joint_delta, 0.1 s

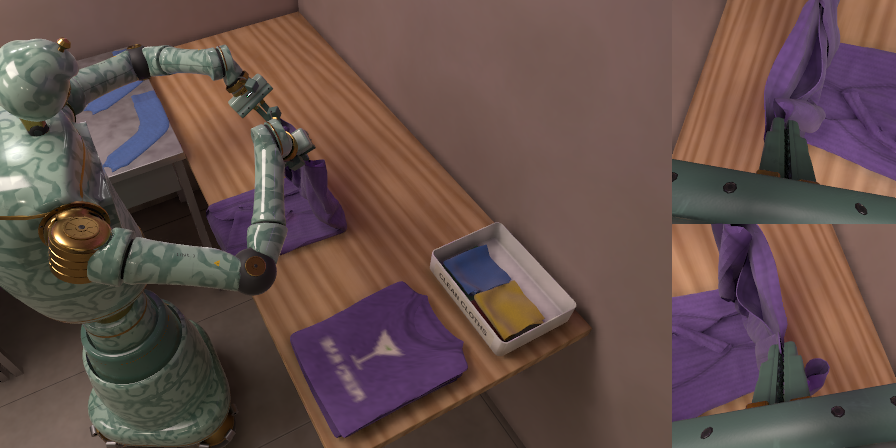R joints 75 29 -60 101 85 -90 3, 580 -61 1061, 48 40 -78, 88 -17 45, 3. L joints 79 38 -66 102 92 -83 -6, 576 104 1058, 45 -40 -80, -89 -11 -45, 3. Torso joints 341. Base. Camera 221 -997 1984, 28 58 -77, 89 -46 -3

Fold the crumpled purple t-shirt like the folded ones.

R467517493551443520517497 L465525499555441529516502 B500500500
